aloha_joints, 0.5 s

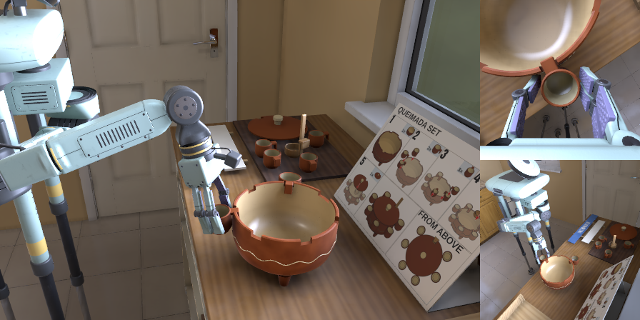R joints 110 99 -68 113 -84 93 41, 541 -377 121, 24 -17 -95, -58 -81 0, 61. Torso joints 608. Base. Camera 420 -1077 629, 20 86 -47, 97 -22 1
[1.917, 1.728, -1.190, 1.969, -1.473, 1.625, 0.713, 0.51, 0.608, 0.000, 0.000, 0.000]

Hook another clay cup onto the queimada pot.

[1.914, 1.757, -1.153, 1.951, -1.435, 1.651, 0.711, 0.52, 0.608, 0.000, 0.000, 0.000]
